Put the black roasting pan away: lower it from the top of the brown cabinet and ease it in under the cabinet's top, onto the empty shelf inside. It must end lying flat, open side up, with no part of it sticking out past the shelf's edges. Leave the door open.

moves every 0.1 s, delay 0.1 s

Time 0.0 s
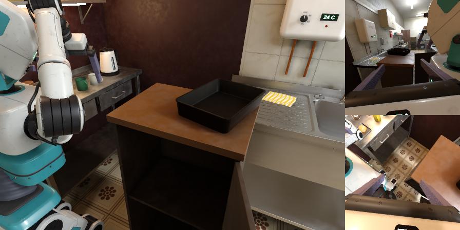C529 R418561432496590543600502504128e440550350 L360563488597507475476491403128e292631524

hold
R501500500
R503498502
R508496506501501499500e503497505
R513493510502502497500e506496509
R518491514502503496500e509495512
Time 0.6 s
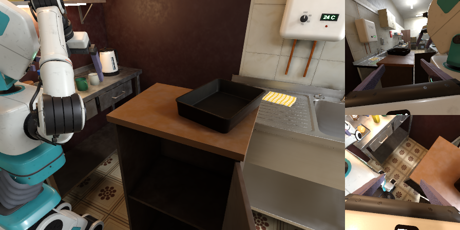C529 R420560434498590544600501503128e441549351 L360563488597507475476491403128e292631524

R523489518502504496500e511494515
R529486522503504496500e513494517
R534485524504505496500e514495520
R538485526504507496500e516496522
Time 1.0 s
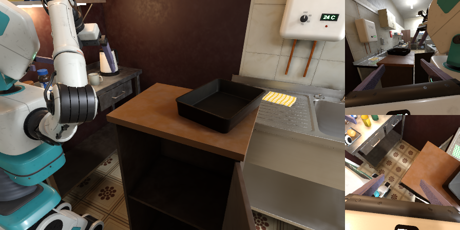C529 R431554442506588547600495498128e446546357 L360563488597507475476491403128e292631524

R542485528505508496500e517498524
R547486529505509496500e518500525
R551488528505510497500e519502526
R554491527505511498500e520505526
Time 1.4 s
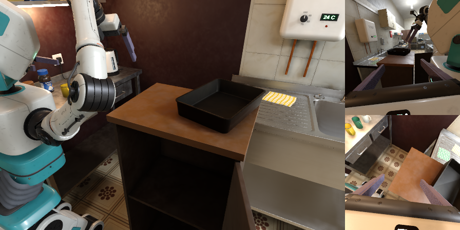C529 R454548455518584551598490483128e455545370 L360563488597507475476491403128e292631525

R557495525504512498500e519508525
R559500521504514499500e518510524
R560505517503515500500e517512522
R560509512502515500500e517514520
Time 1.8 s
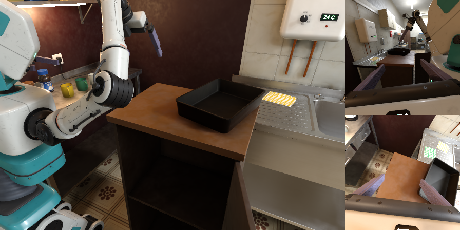C529 R476547464527582551594490466128e461548379 L360563488597507475476491403128e292631524

R557513508501514500500e515514517
R553516504500514500500e513514515
R549517500499514500500e511514513
R543517497499513501500e509513510
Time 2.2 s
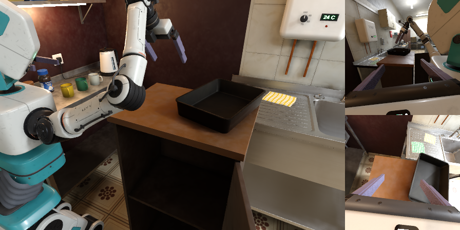C529 R503554466537582543583492445128e469555388 L360563488597507475476491403128e292631524

R536517495499511501500e508512508
R529515494499509500500e506511506
R521512495499507500500e504508504
R513508496499505500500e503505502
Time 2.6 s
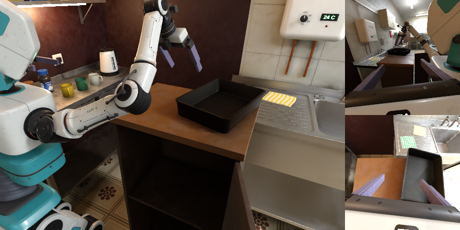C529 R515560464541584537575492435128e471559391 L360564488597507475476491403128e292631524

R506504498
R502501499
hold
hold
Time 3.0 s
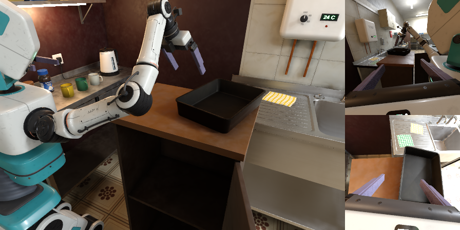C529 R518562463542584535573492432128e472560391 L360563488597507475476491403128e292631524

R504508504500500500460
R509519508500500500460
R514528512500500500460
R516533513500500500460
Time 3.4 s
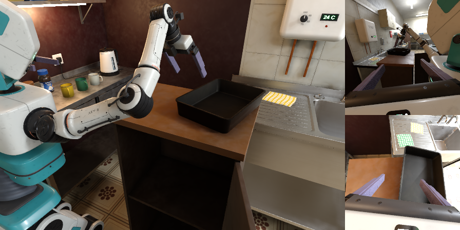C529 R520567465542584535573491432116e473562391 L360563488597507475476491403128e292631524

R517535514500499500465
R517535514
R516533513e505514502
R514530513e504513503
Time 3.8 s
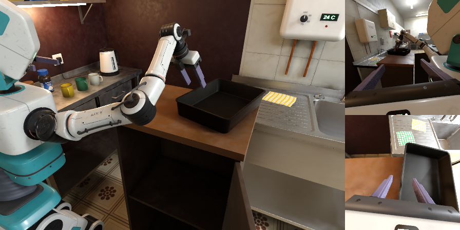C529 R528582471541584535574491433070e475567391 L360563488597507475476491403128e292631524

R513526511
R511522509
R509518507
R507514506
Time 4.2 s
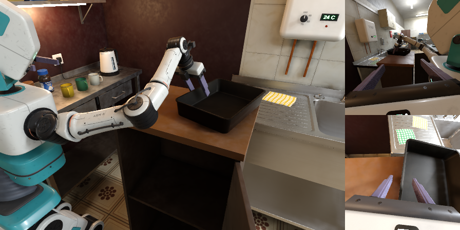C529 R533593476541584535574491433070e476571392 L360563488597507475476491403128e292631525

R505510505
R503507503
R502504502
hold
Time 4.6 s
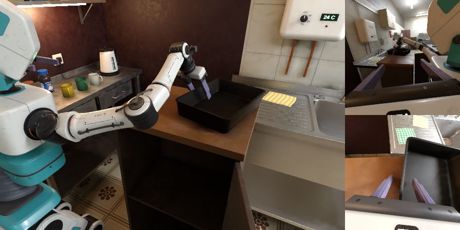C529 R535597477541584535574491433070e477572393 L360563488597507475476491403128e292631525

R500500500
R500500500500500500460
R500499500500500500460
R500500500500500500460
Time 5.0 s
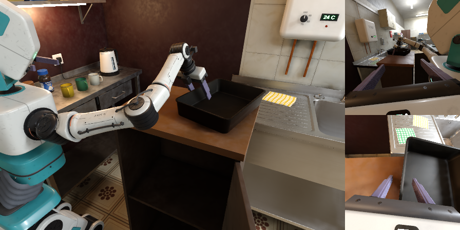C529 R535598478541584535574491433070e477572393 L360563488597507475476491403128e292631525

hold
R500500500500500500460
R500500500500500500464
hold
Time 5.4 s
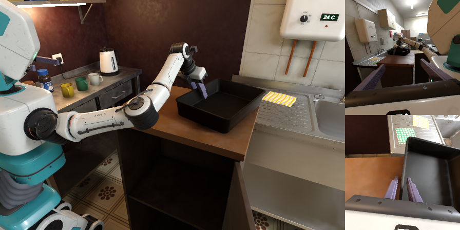C529 R535598478541584535574491433030e477572393 L360563488597507475476491403128e292631525

hold
hold
hold
hold
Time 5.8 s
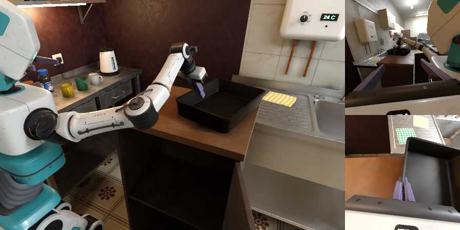C529 R535598478541584535574491433004e477572393 L360563488597507475476491403128e292631525

hold
R501497493499500499500
R501495486498499498500
R503491476497498497500
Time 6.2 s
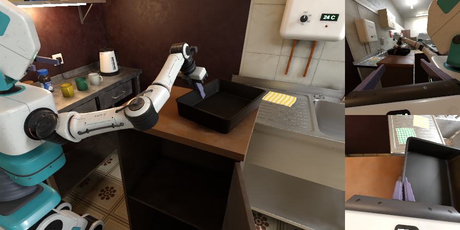C529 R536598475541584535575491434004e477573391 L361564488597507475476491403128e292631525

R503486470496496495500
R504483464495495492500
R504481458494495491500
R505484451492496491500
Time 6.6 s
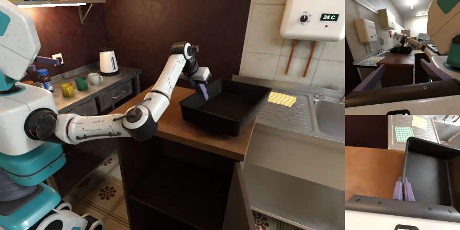C529 R537592459544583535578484440004e475577381 L361563488597507475476491403128e292631525

R507488447492496490500
R508493446492497489500
R508495446492498488500
R508496446492499488500
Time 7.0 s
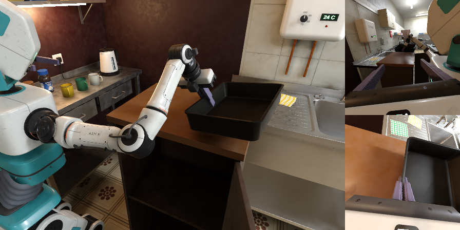C529 R540590439551581530578471445004e474584373 L361563488597507475476491403128e292631525

R507497445492499488500
R506498445492500488500e491530483
R505497445493502489500e489527483
R502496445493503489500
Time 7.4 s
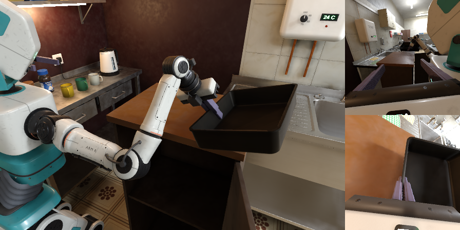C529 R543591415561575524574456449004e471598365 L361563488597507475476491403128e292631524

R500496445494503490500
R497496446495503491500
R494497446495504492500
R490497447495504492500e484521486
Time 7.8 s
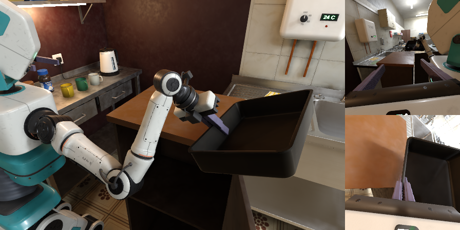C529 R542592391569570517567447448004e466609360 L361563488597507475476491403128e292631524

R486497448496504493500e479516479
R482496449496504494500e475511474
R478496451496504494500e471510472
R474499454497504495500e469513475
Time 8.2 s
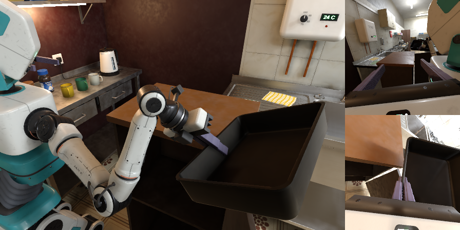C529 R535593368574566511560442446004e457616353 L361563488597507475476491403128e292631524

R470504457497503496500e466516477
R466512464e463520480
R463519471e456523481
R460525481497498499500e451525484
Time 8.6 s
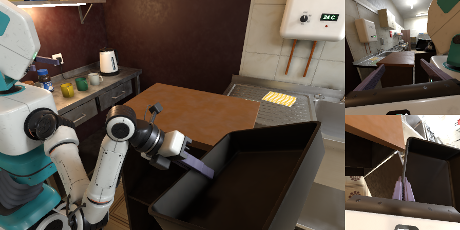C529 R520599350576564508557440444004e438625341 L361563488597507475476491403128e292631524

R459529490497496499500e446526488
R459531498498495499500e442524492
R458531503498494500500e443524498
R457530508498493500500e443523504
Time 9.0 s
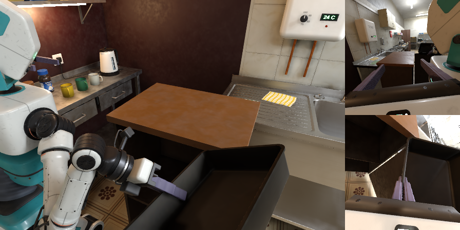C529 R502614348574566513562440448004e415635338 L361563488597507475476491403128e292631524

R457528512498493499500e444523510
R458528516498493499500e443520515
R460529518499492500500e445517518
R464534521499490503500
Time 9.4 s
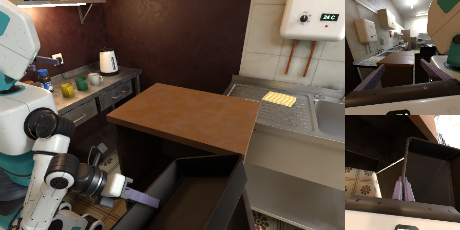C529 R486626353572567520567441454004e397642342 L360563488597507475476491403128e292631524

R470538522499490505500e462512521
R480538524500490506500e469505515
R487534524500490506500e481505511
R493527520499491504500
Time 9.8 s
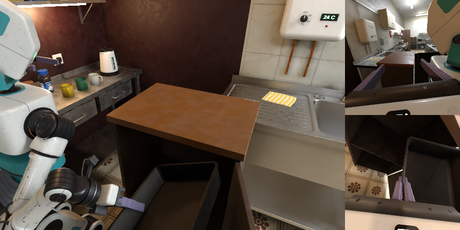C529 R474643363560574532579451464004e381645349 L360563488597507475476491403128e292631524

R496519515499494502500
R498507509499497499500
R500499503
hold
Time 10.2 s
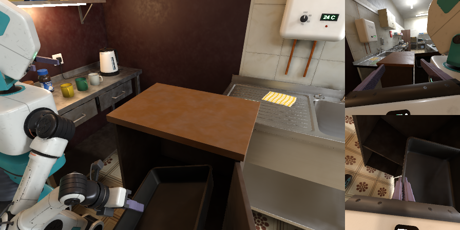C529 R473651369552578536585457471004e380646351 L360563488597507475476491403128e292631524

R500497499499500495500
hold
R500496500498500495500
hold
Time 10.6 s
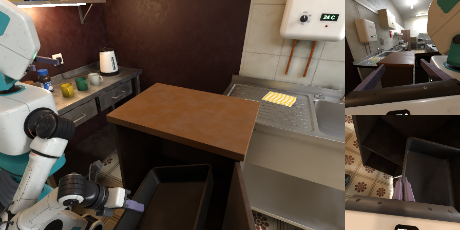C529 R473651369553577536585455471004e380647351 L360563488597507475476491403128e292631524

hold
R500497499499500496500
hold
R499499503499499497500
